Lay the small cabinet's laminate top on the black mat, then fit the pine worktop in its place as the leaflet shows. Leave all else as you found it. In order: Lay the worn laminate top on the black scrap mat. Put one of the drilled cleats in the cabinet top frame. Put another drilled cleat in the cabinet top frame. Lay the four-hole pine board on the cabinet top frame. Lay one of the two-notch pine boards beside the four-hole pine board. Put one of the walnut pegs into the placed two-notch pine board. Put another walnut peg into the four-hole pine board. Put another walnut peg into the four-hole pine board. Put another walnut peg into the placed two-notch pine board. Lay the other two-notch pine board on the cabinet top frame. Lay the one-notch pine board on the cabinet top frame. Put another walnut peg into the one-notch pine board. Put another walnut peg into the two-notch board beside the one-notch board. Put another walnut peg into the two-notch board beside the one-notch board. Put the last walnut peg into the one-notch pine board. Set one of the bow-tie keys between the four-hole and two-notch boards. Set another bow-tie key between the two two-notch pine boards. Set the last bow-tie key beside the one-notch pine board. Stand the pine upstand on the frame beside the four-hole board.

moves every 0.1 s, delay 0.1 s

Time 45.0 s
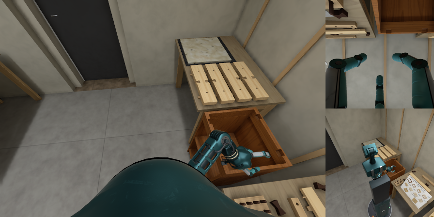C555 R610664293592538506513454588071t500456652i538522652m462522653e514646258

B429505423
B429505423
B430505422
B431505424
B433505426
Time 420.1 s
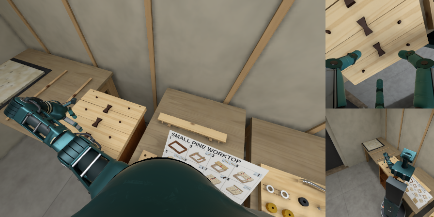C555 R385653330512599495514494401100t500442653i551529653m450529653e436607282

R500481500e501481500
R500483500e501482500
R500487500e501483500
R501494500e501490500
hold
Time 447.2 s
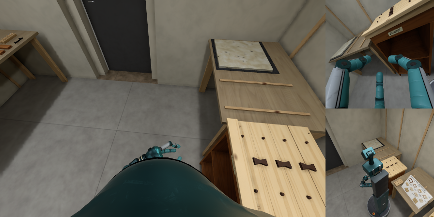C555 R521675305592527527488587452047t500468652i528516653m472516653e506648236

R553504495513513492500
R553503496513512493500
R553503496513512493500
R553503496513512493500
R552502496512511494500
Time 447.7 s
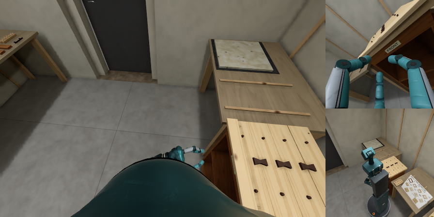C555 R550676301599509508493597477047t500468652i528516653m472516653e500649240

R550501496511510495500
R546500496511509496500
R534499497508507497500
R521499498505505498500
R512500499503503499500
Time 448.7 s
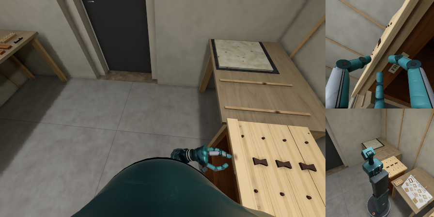C555 R578676298599499488501600500047t500468652i528516653m472516653e506647261

R520500499500503500500
R522500499
R520500499
R516500498
R510500498
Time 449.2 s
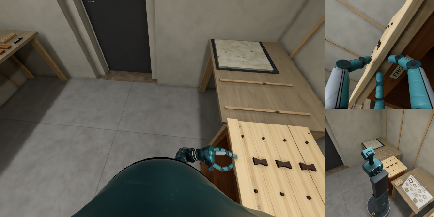C555 R587676297599499486501600500047t500468652i528516653m472516653e510645266

R505499499
hold
hold
Rt500502501i497498500m501499501
Rt500504501i495497500m503498501
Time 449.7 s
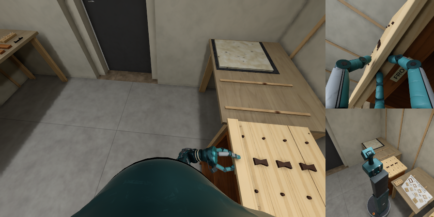C555 R590676297599500487500600500047t500468652i528516653m473516652e512645266

Rt500505500
Rt500506500i495497500m503498501
Rt500506500i495497500m504498501
Rt500505500i495497500m504498500
Rt500501500i495497500m504498500
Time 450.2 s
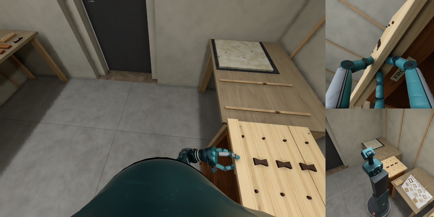C555 R590676297599500487500600500036t500475653i521512653m475515652e512645265

Ri495497500m504497500
Ri495497499
Ri495497499m504498500
Ri495497499m504498500
Ri496497500
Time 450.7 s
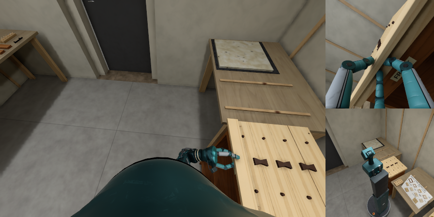C555 R590676297599500487500600500028t500476653i515508653m478513652e512645266

Ri495497500m503498501
Rm503498501
Ri495497499m503498500
Rt500501499i494497499m504498500
Rm504498500
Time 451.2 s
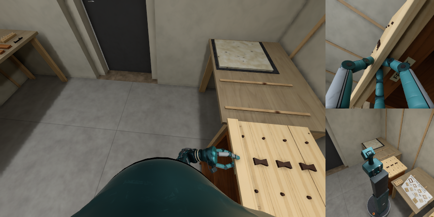C555 R590677297599500486500600500023t500475653i512507653m482510652e512645266

Ri494497499m504498500
Ri494497499m504498500
R504498501m504498500
Rm504498500
Ri495497499m504498500
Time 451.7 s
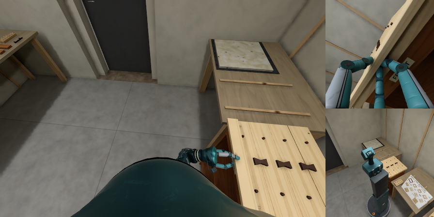C555 R589677296599500485500600500017t500474653i509505654m487507652e512645266

Rm504498500
Rm505497500
Rt500507498i491495495m506497497
Rt500517493i480488486m516490488
Rt500526487i470483475m525485478
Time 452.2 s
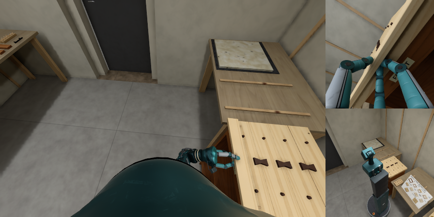C555 R590677296599500485500600500013t500474653i508504654m492505653e512645266

Rt500528485i470482473m526485477
Ri471483475m526485478
Rt500527486i471483475m526485478
hold
hold
R502492501
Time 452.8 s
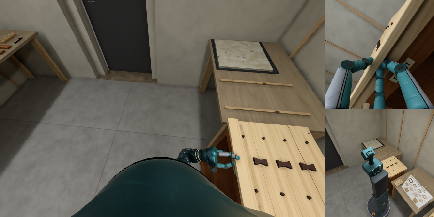C555 R590677296599500486500600500009t500475652i506503652m494503650e512645266

R502483502
R502472501i470483474
R500466500500500501500
R496464507497498506500
R493467516495496511500
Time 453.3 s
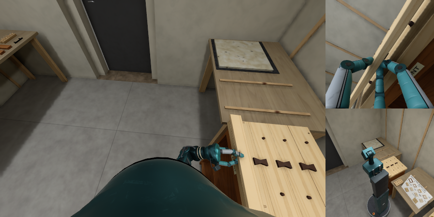C555 R590666297599501485499600500009t500475652i505503652m494503650e506648256

R489474524494494513500
R488482530494493514500
R487488535493493514500
R486491537493492515500
R486494538494492515500
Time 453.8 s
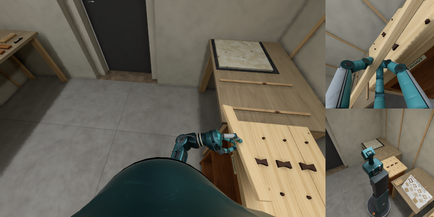C555 R585655311597525494474596487009t500475652i505503652m494503650e502649251

R485495538494492515500
R485496539494491515500
R485496539494491515500
R486497538494491514500
R486497539494490514500
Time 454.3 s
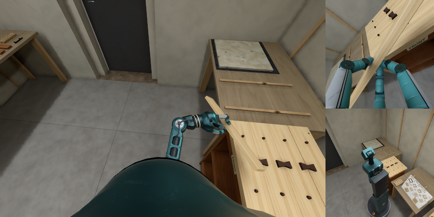C555 R576654332585552503451582470009t500475652i505503652m494503650e504647261

R485497539494490515500
R485497538494491515500
R486498537494490514500
R486498536495490514500
R487497535495490515500
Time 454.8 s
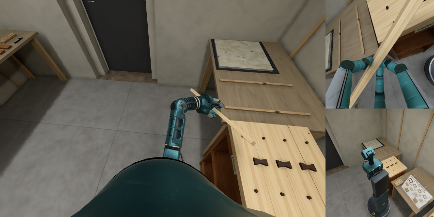C555 R568653354566574509438562451009t500475652i505503652m494503650e506641278

R487497535495490515500
R487497534495490514500
R487497534495490514500
R487496533495489514500
R487496533495489514500
